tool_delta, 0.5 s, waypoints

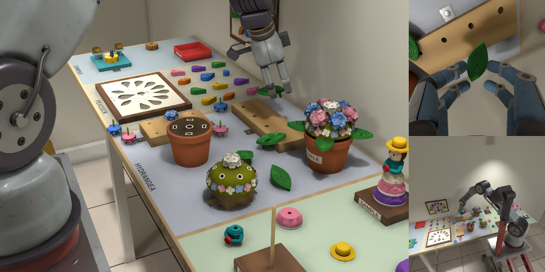R 161 479 1104, 30 93 20, -5 -20 98, 29, tips 18 -22 146, 18 23 146, -18 20 146, -18 -20 146. Base. Camera 585, -2 48 87, 100 4 0

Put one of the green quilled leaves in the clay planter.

R589452430524515586485t500503499i500496499m500500500r500500500 B500500500
